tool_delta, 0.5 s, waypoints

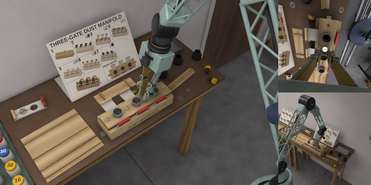R 38 991 826, -20 97 -15, 60 0 -80, 22. Camera 1117, 1 77 64, 100 -1 0

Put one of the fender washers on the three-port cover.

R502500506500500500491
